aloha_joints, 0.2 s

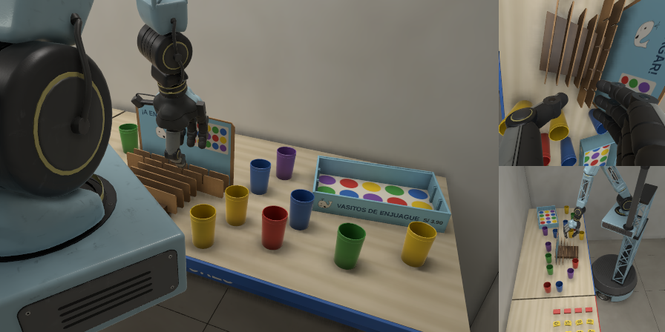R joints -40 29 8 138 42 -8 -39, 416 371 161, 24 21 -95, 70 63 32, 48, tips 0 -37 176, 30 34 178, 0 34 178, -30 34 178. Torso joints 627. Base. Camera 47 -386 584, 53 70 -49, 82 -58 5
[-0.695, 0.511, 0.140, 2.408, 0.741, -0.136, -0.678, 0.31, 0.000, -0.037, 0.176, 0.030, 0.034, 0.178, 0.000, 0.034, 0.178, -0.030, 0.034, 0.178, 0.627, 0.000, 0.000, 0.000]

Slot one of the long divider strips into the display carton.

[-0.817, 0.544, 0.109, 2.354, 0.936, -0.158, -0.739, 0.25, 0.000, -0.032, 0.176, 0.030, 0.029, 0.178, 0.000, 0.029, 0.178, -0.030, 0.029, 0.178, 0.627, 0.000, 0.000, 0.000]
